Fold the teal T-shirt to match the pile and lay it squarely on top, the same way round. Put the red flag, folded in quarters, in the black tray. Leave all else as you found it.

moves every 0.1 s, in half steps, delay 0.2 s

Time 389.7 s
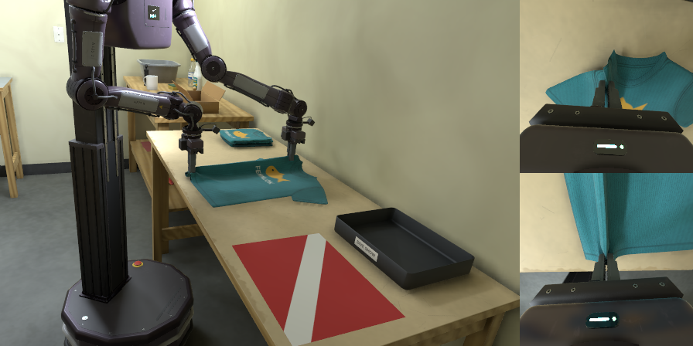C521 R449625574500600500547500412004e382552522 L544622623500600499547499412005e460539617

R506468478 L511452472500502500500
R508468476 L511454470
R510470474 L513454470
R513472472 L515454468
R515472470 L515456466
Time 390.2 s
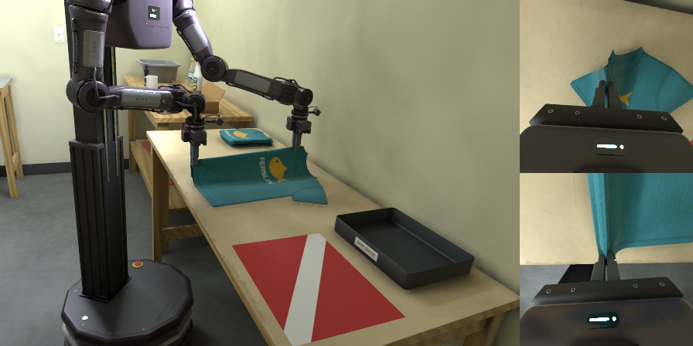C521 R452617569500600500547500412004e384552517 L547611616500600499546499411005e461539616

R515474468 L515460462
R515476466 L517460460
R517476464 L517462458
R517478462 L519464458
R517480462 L517466458
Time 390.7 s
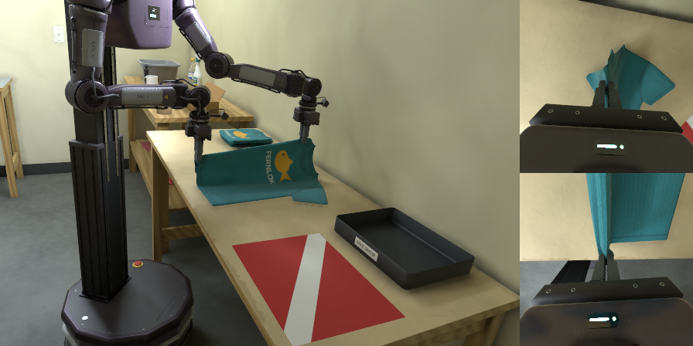C521 R458609559500600500547500412004e386552511 L553599605500600499546500411005e467533613

R517482464 L517468460
R517484464 L517472462
R517486466 L517474462
R515490468 L515478464
R513492472 L513480468
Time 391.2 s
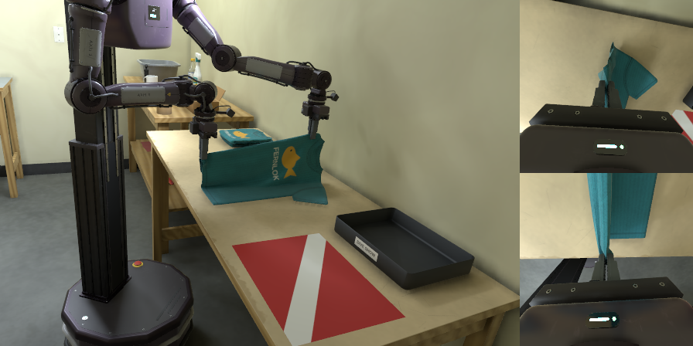C521 R463605549500600500547500412004e386552509 L559591594500600499546500411005e473526608

R510492476 L510484474
R508494480 L508486478
R504496488 L502492488
hold
hold
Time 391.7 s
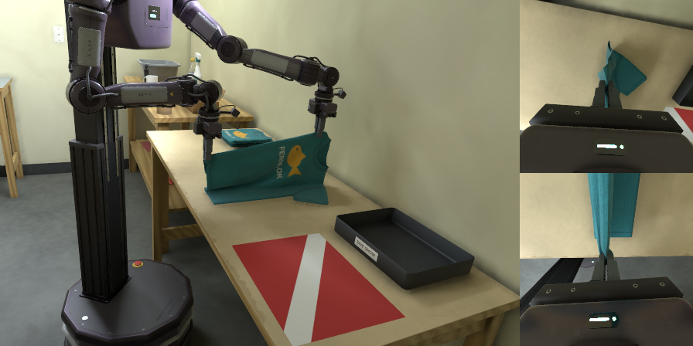C521 R466603543500600500547500412004e386552509 L562588587500600500546500411005e477519605

hold
hold
hold
L496496502
hold
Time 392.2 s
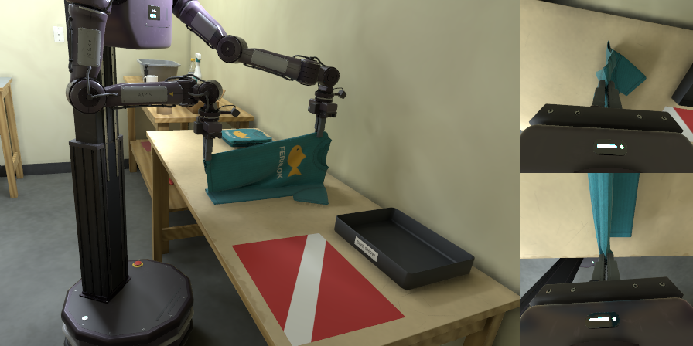C521 R466603543500600499547500412004e386552509 L562588587500600499546499411005e477519605

hold
L494498502
hold
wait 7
R496504504 L494504506
R496508506 L492510512498500500500
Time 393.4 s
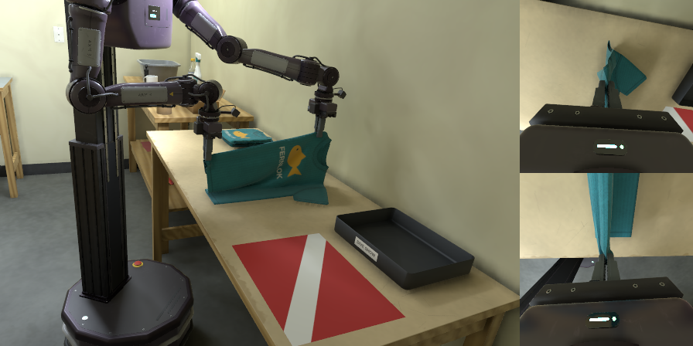C521 R466603543500600500547500412004e386552509 L562588587500600499546499411005e477520605

R494510510498500500500 L490516516
R492512512498500498500 L490518516498500498500
R492514512498500498500 L490520516496500498500
R490516512498500498500 L488522518496498498500
R490516514496500498500 L486524520
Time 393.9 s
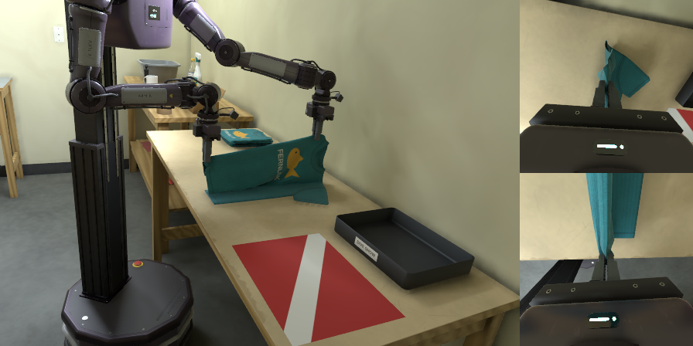C521 R465606545500600498547498412004e386552509 L561592590501600498546498411005e475522606

R490518516496500498500 L486528522498500498500
R490518518498500498500 L488528524496500496500
R488520520498500498500 L484532526496500496500
R486520522496500498500 L484532526496500496500
R486520522496502496500 L484532526494500498500
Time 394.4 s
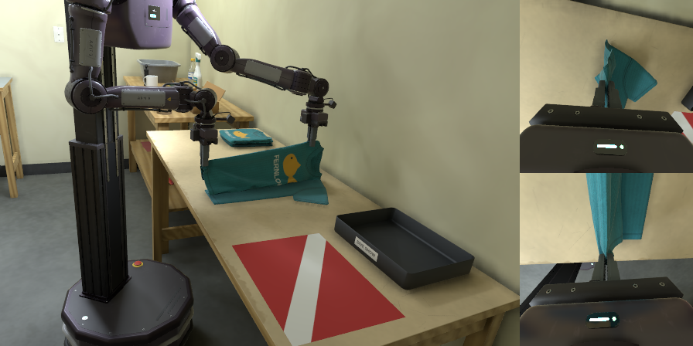C521 R462612550502600495547495412004e386552509 L557602597503600494547493412005e469530608

R486522520496502496500 L483534528494500498500
R486522522494500498500 L483538530494500496500
R484522526494500498500 L481538530492500496500
R483524528494500496500 L481538528492500496500
R483522528494500496500 L481538530492500494500
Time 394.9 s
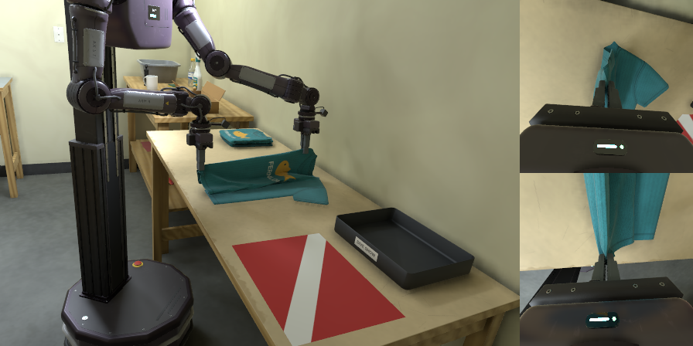C521 R459618556504599491546490412004e388552509 L554611604506599488546487412005e465534610

R483522528494500496500 L481536530492500494500
R483520528494500496500 L481534532494500496500
R481518528494500498500 L481530532494500496500
R483516528494500498500e516502524 L481526530492500496500
R483514528494500496500e516502526 L481520530492500496500
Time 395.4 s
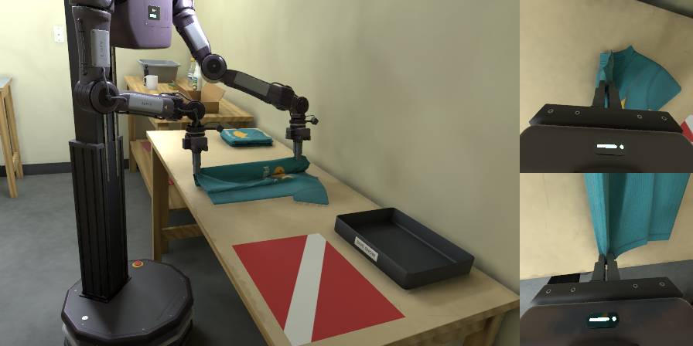C521 R455624564508598485545483413004e392552511 L549622613510598481546479414005e460538612

R484512526494500496500 L481516530492500496500
R484512524494500496500 L481516528492500496500
R484510526494500498500 L484514526492498496500
R484510524494500498500 L484512526492498496500
R486508524494500498500 L486508524494500496500
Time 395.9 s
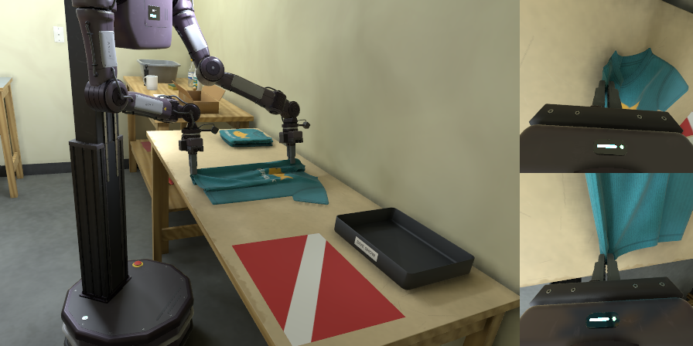C521 R451629572511597478545475414004e398552518 L544628622514595473545469416005e456541614

R486506522496500498500 L486506524494500496500
R488504520496500498500 L486506522494500496500
R488504518496500498500 L486504518496500496500
R490504514496500498500 L490502514496500498500
R492502512498500498500 L492500512496500498500
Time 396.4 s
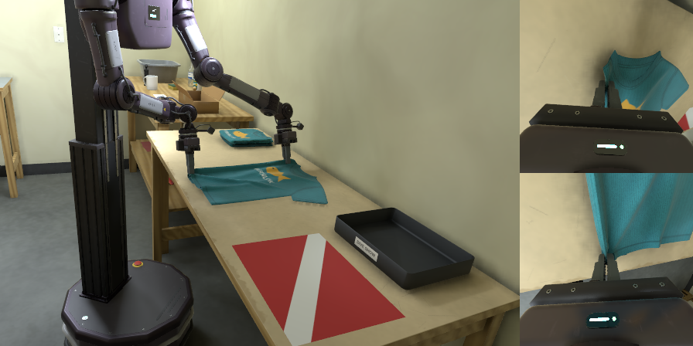C521 R448631578513596474544471415004e400552523 L541631628517593468544463418005e455542615

R494500506 L494498508
hold
hold
hold
hold
L498498498
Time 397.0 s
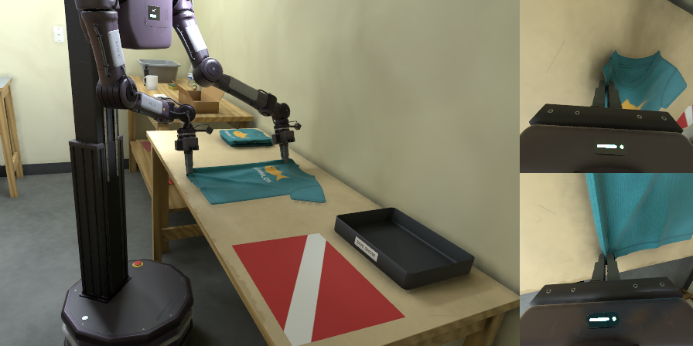C521 R447631580514595473544469416004e401552526 L540631630518592466543461419005e455542615

L500498496
hold
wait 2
R498498500500500498528 L498498498500500500527
hold
hold
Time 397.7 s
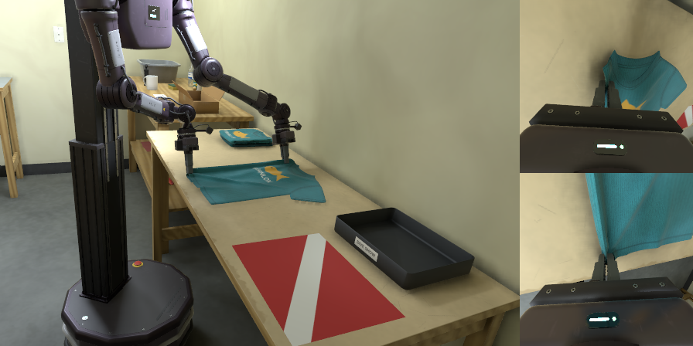C521 R447631580514595473544469416004e401552526 L540631630518592466543461419005e455542615

R498500498
hold
hold
hold
hold
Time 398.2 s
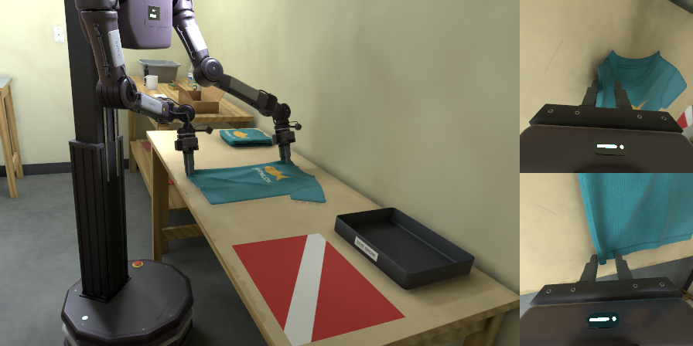C521 R447631580515595473544469416032e401552526 L540631630518592466543461419032e455542615

R494498506 L492496506
R488496518504498502500 L486492520
R481494528506498504500 L481488530
R479490532508500504500 L479484534
R481488528510500504500 L481482528504502502500
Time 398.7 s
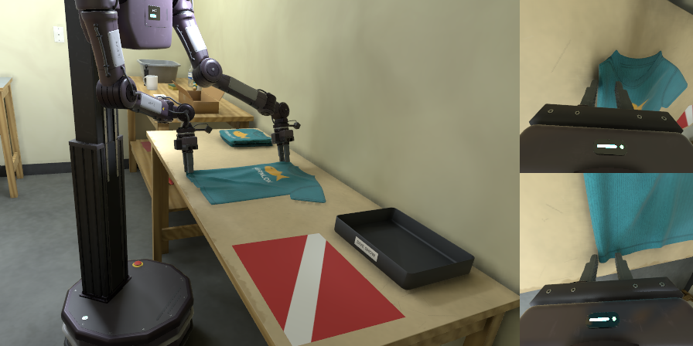C521 R445631583514596475545471415032e400552527 L539630633518592466543461419032e454543615

R488486518510500504500 L488480518510502504500
R492484510512500506500 L492478512514500506500
R494480506514500508500 L494476508516500508500
R494474506514500506500 L494474510516500508500
R496470506512500506500 L494472510516500508500
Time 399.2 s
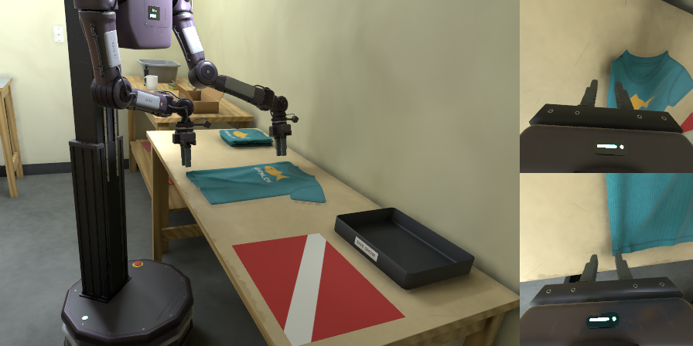C521 R442627589508598484546482413032e396552528 L535625639514595473544469416032e450545616

R496470504512500506500 L492474508514500508500
R496470504512500506500 L494474504514500506500
R496472502510500504500 L496476502512500506500
R496474500508500504500 L498476502510500506500
R496480500506500504500 L496484500508500504500
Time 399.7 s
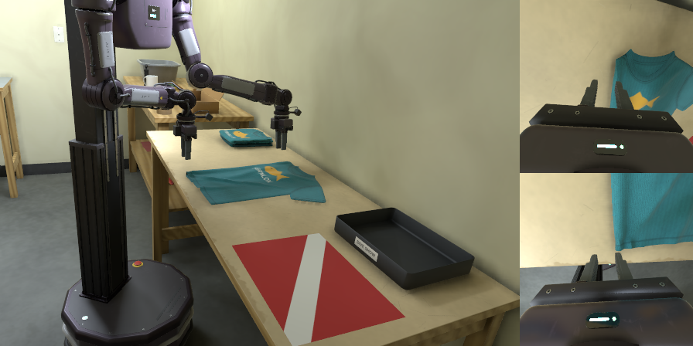C521 R441619591502600496547495412032e392552524 L534619641507599487546485412032e446547620

L496492500
hold
hold
hold
B500499501
B500497506
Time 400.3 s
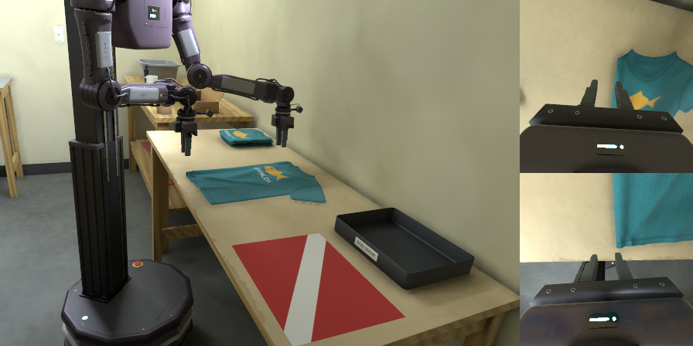C521 R441616591500600499547499412032e390552523 L534616642504600491546490412032e446548623

B500494513
B500490521
B500486528
B500483534
B500480540
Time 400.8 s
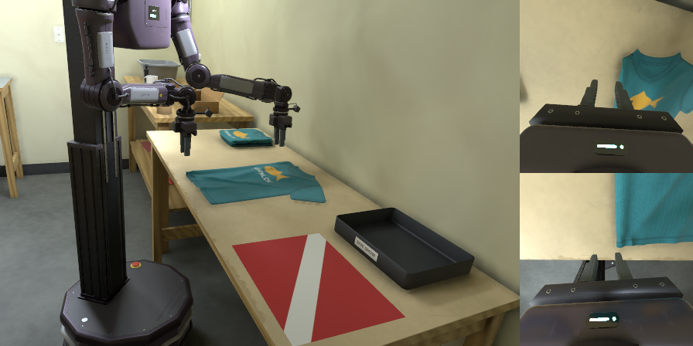C521 R440616591500600499550499414032e392552521 L531616645505600491550490414032e443548623

B501478546
B501475552
B501472557
B501470562
B501468566
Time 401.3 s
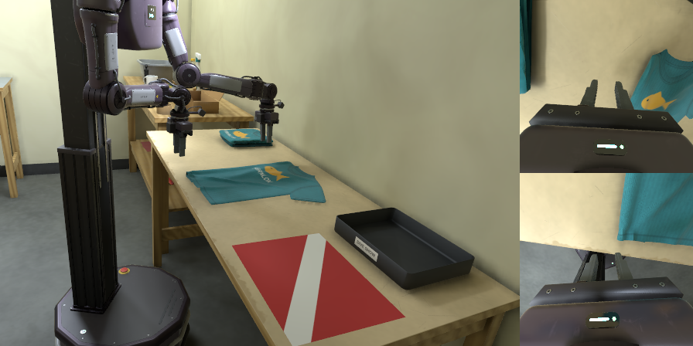C521 R435616587500600499564499423032e399552511 L516616656506600492563490423032e433548620

B501466570
B502464574
B502463577
B502462578
B502461580
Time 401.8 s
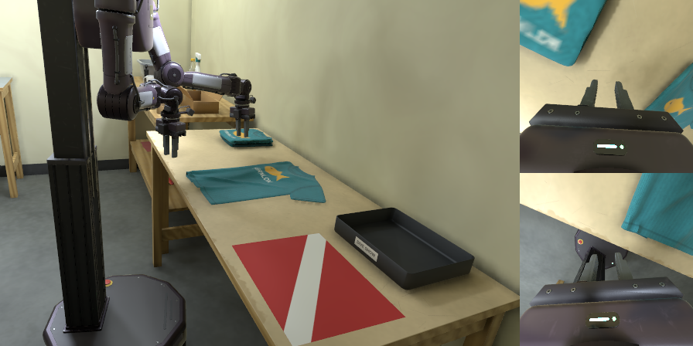C521 R428616581500600499582499442032e413552498 L488616668508599494581490442032e418548612

B502461582
B502461582
B503460581
B503460581
B502461580
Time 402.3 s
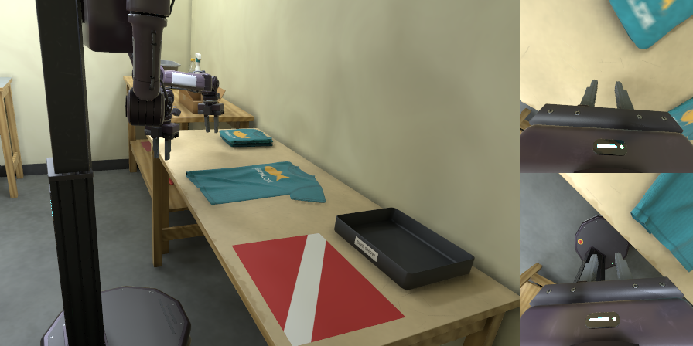C521 R422616571501600500596499470032e434552488 L453616673509599497595490470032e403547598

B502463578
B502464575
B501465572
B501467569
B501469565
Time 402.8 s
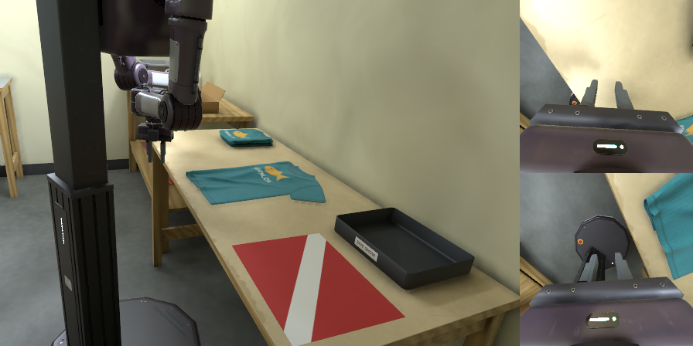C521 R420616561501600500600499501032e457552485 L418616667510599500599490500032e394547581

B501471560
B501473554
B501476549
B501479544
B500482537
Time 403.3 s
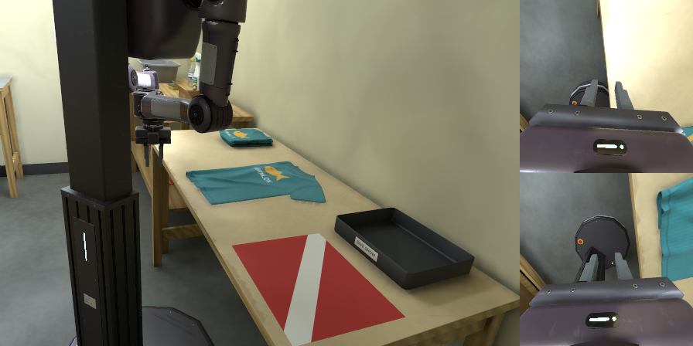C521 R421616552501600500596499527032e477552488 L391616654510599502596490526032e390547563

B500485530
B500488524
B500492518
B500495511
hold
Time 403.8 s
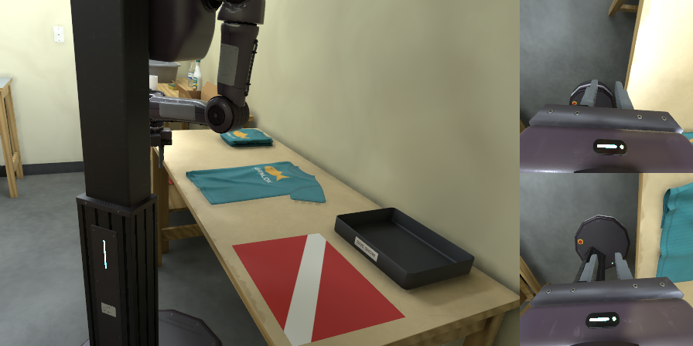C521 R422616548501600500592499539032e485552491 L380616645509599504592490538032e390547555

hold
R504498496500502500523 L504498496500502500523
R526496492500506500500 L516496484500506500500
R550494489500512500500 L531494473500512502500
R564494485500516500500 L541494467502516502500
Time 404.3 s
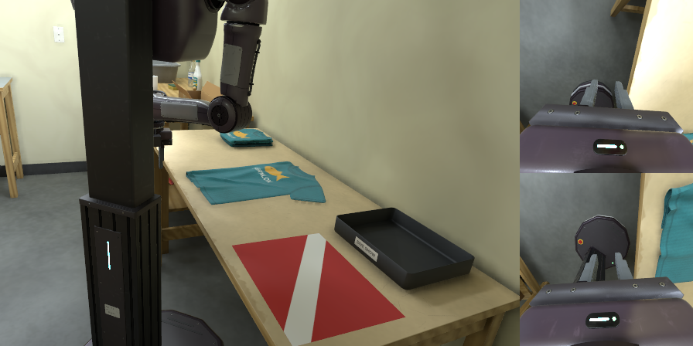C521 R422616547501600500592499539032e486552491 L379616644509599504592490539032e390548555

R570494483500518500500 L545494463502518502500
R576494485500520500500 L549496459500520500500
R580494487500522500500 L551498459500522500500
R584494488500522500500 L553498455500522502500
R588494488500524500500 L555496451500524502500
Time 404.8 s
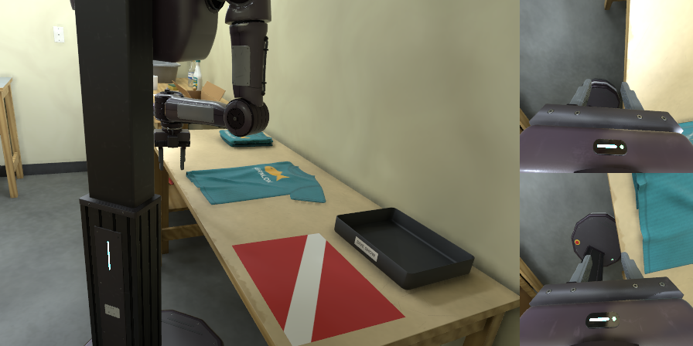C521 R440615544500600500597500525055e497552484 L390615636509600503597491524055e392550545

R592494490502526498500 L557496447500526502500
R594494494502528498500 L559496445502526502500
R596496498500528500500 L561498443502528500500
R596496502500528500500 L561498441500528500500
R596496508500528498500 L559498439500528502500
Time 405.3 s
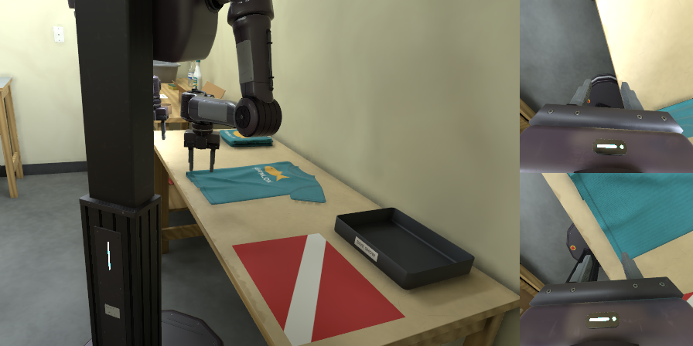C521 R465613542500600500600500501055e502548468 L406615622507600502600493500055e391552532

R596498514500530498500 L557500439500530502500
R594500520500532500500 L557500437500530502500
R590500524500530500500 L557498433500530502500
R585498534500528498500 L555500431500530502500
R583498542500528498500 L553500429500528500500
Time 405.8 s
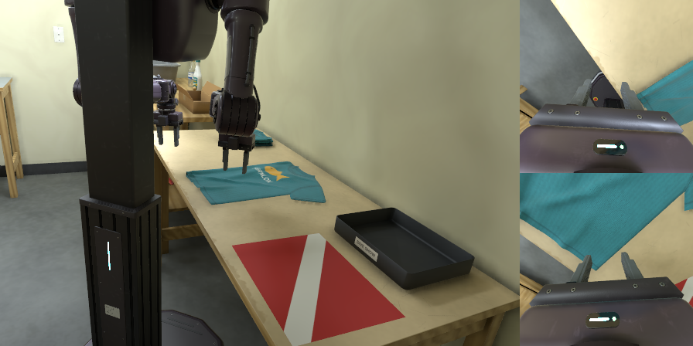C521 R492612545500600500596500472055e488546461 L423614606505600501596495472055e386552523

R581500544500528500500 L553500431500526500500
R581502544500526500500 L553502431500526500500
R579504543500526498500 L551502431500526502500
R577504545500526498500 L549502431500526502500
R575504545502524500500 L547504433500524500500
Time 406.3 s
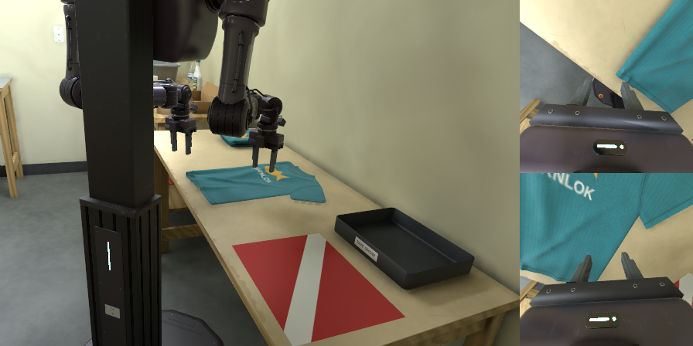C521 R515613556500600500585500448055e486551477 L438615587504600500585497447055e379552518

R573504543502522500500 L545504433500522500500
R569506543500522498500 L543504435500522500500
R567508545500522498500e526492583 L541506439500522502500
R563508545500522500500 L539506441500522502500
R557506545500520500500 L537504443500520500500
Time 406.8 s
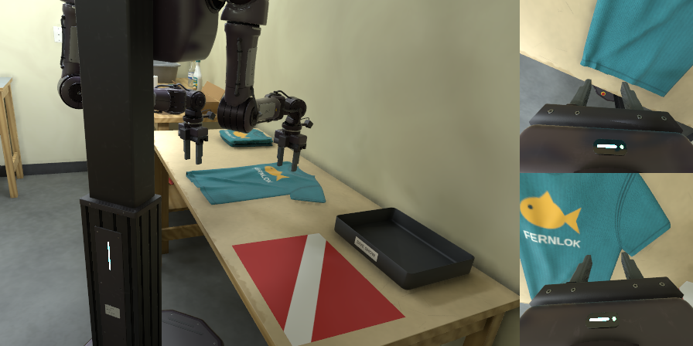C521 R536615569500600500571500429055e491552497 L452616568502600500571498429055e375552521

R555506543502518498500 L533504443500520500500
R551506541502518498500 L531504445500518500500
R543506541500518498500 L527504450500516500500
R539506539500516498500 L525504454500516500500
R535506535500512500500 L523504460500514500500
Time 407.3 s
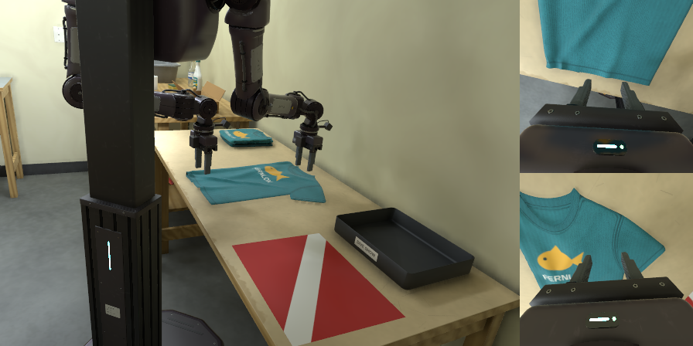C521 R553618582499600500556500417055e498547518 L462618553500600500556500417055e377552525

R529504531502512500500 L517504464500512500500
R516500516 L508502478
R502498504
R498496498500500498500
hold
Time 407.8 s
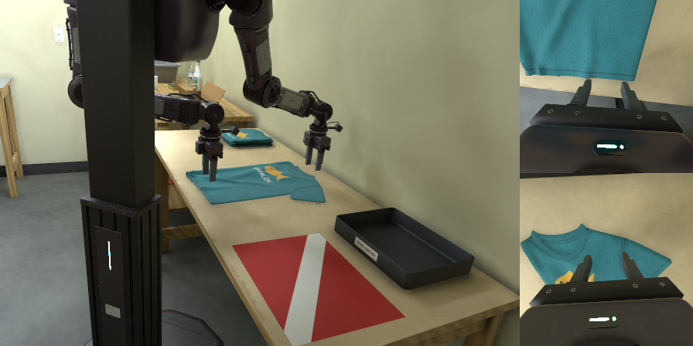C521 R562620591499600500546500411055e505540530 L468619543500600500545500411055e380552527

hold
hold
R496498500 L498500500
L496500500
R494496500
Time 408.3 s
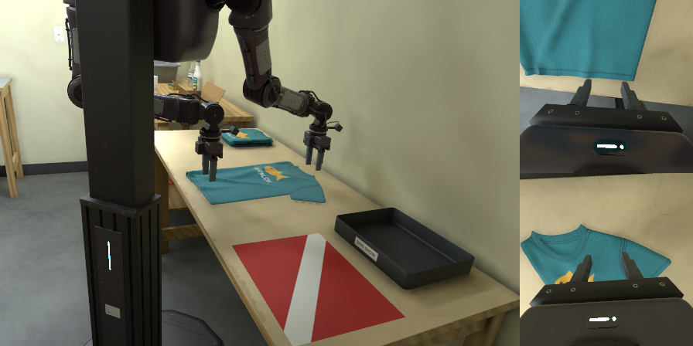C521 R562620591500600500546500411055e505540530 L468619543500600500546500411055e380552526

hold
hold
hold
R498508498 L498508500
R496516498 L498518500
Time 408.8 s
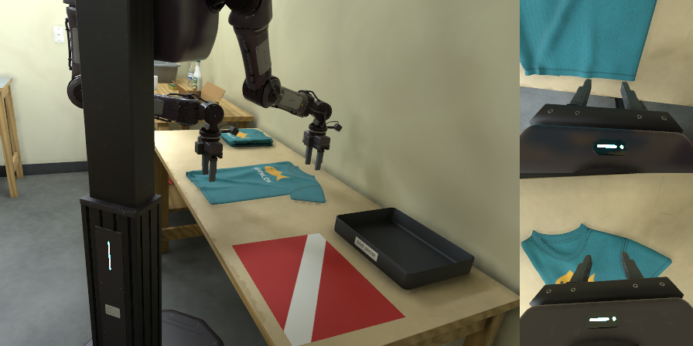C521 R562619591500600500546500411055e505540530 L468619543500600500546500411055e380552526

R494526498 L498528498
R494534496 L498536498
R494538496 L498540498
R494536496 L498538498
R496528496 L498530498
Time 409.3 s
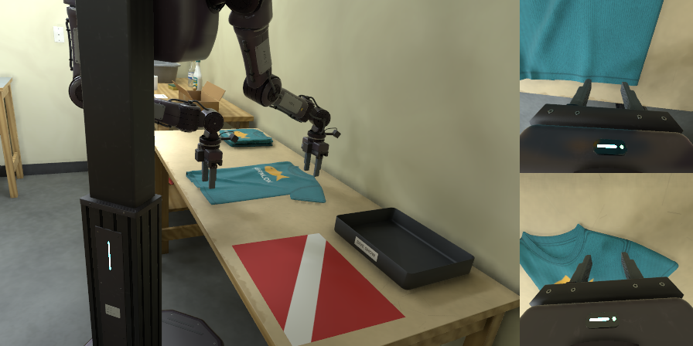C521 R561627591500600500546500411055e505540531 L468627543500600500546500411055e381552525

R496518498 L496522500
R496508498 L496510500
L498502498
hold
hold
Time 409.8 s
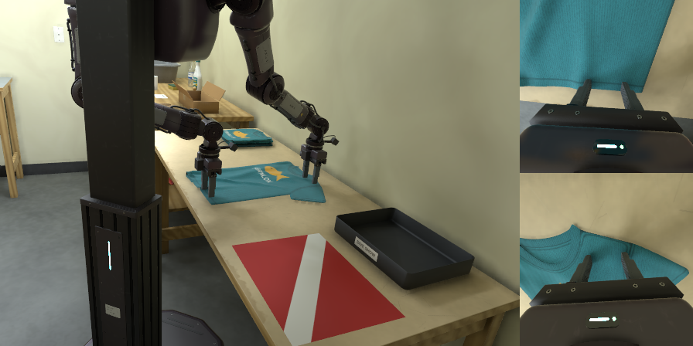C521 R561633591500600500546500411055e507538533 L468633543500600500546500411055e383552524

R498498498
hold
L498500500
R498500498 L498502500
R498502498 L496506500
R498504498 L498506498
R498502498 L498506498
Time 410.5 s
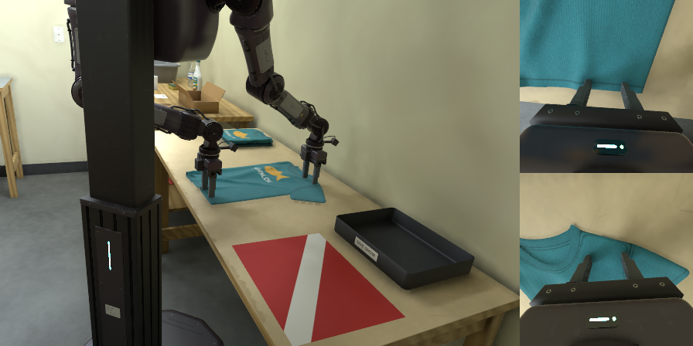C521 R561634591500600500546500411055e507538533 L468634543500600500546500411055e384552524

R498502498 L498504498
R498502498 L498504500
L498506500
R498500498
R498502498
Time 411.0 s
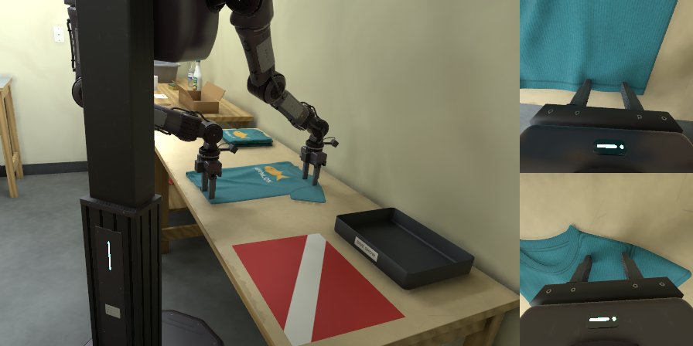C521 R561635591500600500546500411055e508537533 L468635543500600500546500411055e384552524

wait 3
R496502500500500500495 L496504500500500500494
R496502502 L496502502
R494502504500500500490 L496502504500500500490
R494504504 L494504506
R494502502500498500490 L494504506500500500494
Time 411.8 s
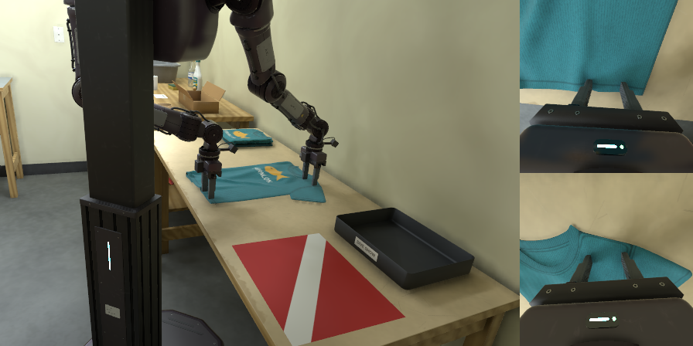C521 R561635591500600500545500411055e508537534 L468635543500600500546500411045e384552524

R494502502 L494504504
R492502502500500500494 L494504504500500500495
R492504504 L492504506
R492502504500500500495 L492504506502500500495
R492502504 L492504506
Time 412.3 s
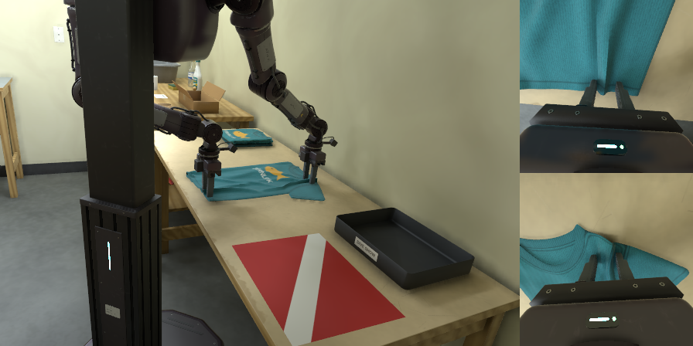C521 R560635593500600500546500411034e509536535 L467635545500600500546500411034e384552524

R492504502500500500495 L494504506500500500495
R494502502 L492506506
R494502502500500500495 L492506504500500500495
R492504504 L492506506
R492504502500500500495 L492504504500500502495
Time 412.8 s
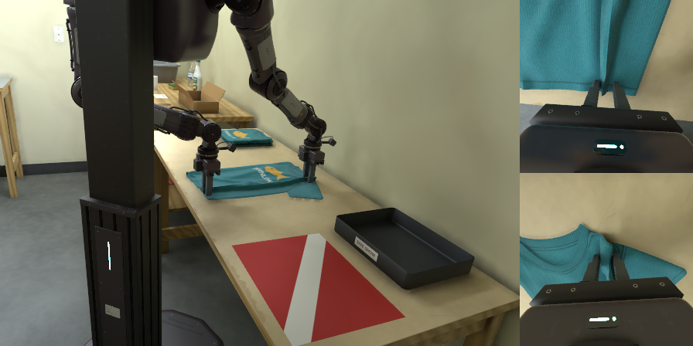C521 R559635594500600500546500411020e509535536 L467635546501600500546500411020e383552524

R492502502 L492506506
R492502504500500502492 L492506508500500500493
R490504508500500502493 L490506510500500500493
R492502506500500500495 L490506508
hold
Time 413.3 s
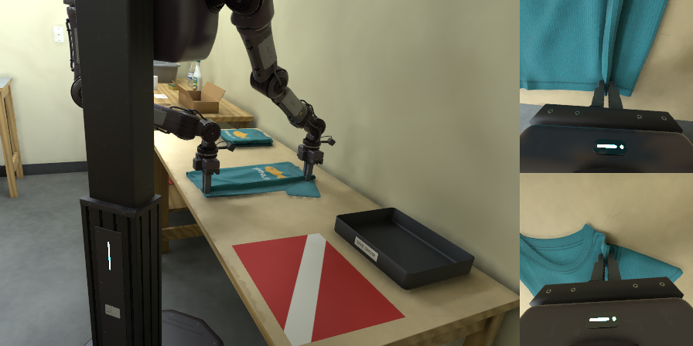C521 R558635596500600500545500411006e510533538 L466635548501600500546499411007e383552524

R494504500
hold
L494504500502500502495
hold
L494506500500500500500
